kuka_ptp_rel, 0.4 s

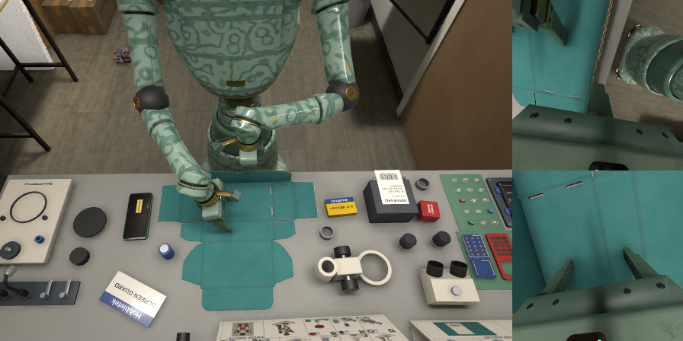R joints 45 2 -37 59 71 -98 -31, 528 -31 797, 0 34 -94, 100 0 0, 90. L joints 51 16 -70 99 89 -121 23, 397 32 849, 2 -2 -100, -100 0 -2, 0. Torso joints 360. Base. Camera 923 43 1683, -52 1 -85, 3 100 0

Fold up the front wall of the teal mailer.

R: PTP_REL {A1 0.02, A2 -0.01, A3 0.01, A4 -0.06, A5 0.00, A6 0.02, A7 -0.05}
R: GRIP(90.0)
L: PTP_REL {A1 -2.62, A2 0.21, A3 -1.14, A4 -0.23, A5 -15.20, A6 7.40, A7 -4.32}
L: GRIP(0.5)
